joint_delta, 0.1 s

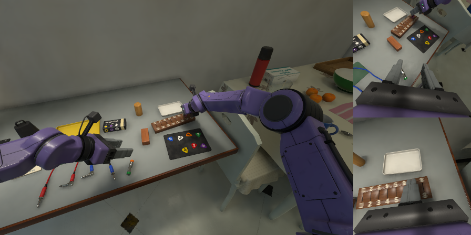R joints 114 13 26 65 127 18 13, 760 -173 63, 66 18 -73, 26 -97 0, 0. L joints 134 61 48 129 86 36 6, 483 109 162, 44 -57 -69, -76 -64 4, 50. Torso joints 607. Camera 130 -14 590, 74 -13 -66, -17 -98 0

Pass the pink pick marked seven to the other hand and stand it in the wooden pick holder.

R500501504497498512493501 L500500501500501501499500
